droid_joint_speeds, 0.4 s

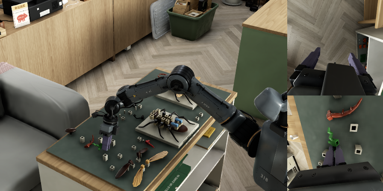R joints 143 39 136 76 29 46 22, 453 -684 886, 27 12 -96, -79 -54 -29, 9. L joints 22 -10 -37 90 13 -115 26, 462 -37 707, 0 0 -100, 0 -100 0, 94. Torso joints 250. Base. Camera 1135 633 2110, -47 -70 -54, -84 55 2

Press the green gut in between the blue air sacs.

[0.02, -0.02, -0.04, 0.02, 0.06, -0.02, -0.09, 1.00, 0.00, 0.00, 0.00, 0.00, 0.00, 0.00, 0.00, 0.00, 0.000, 0.000, 0.000, 0.000]
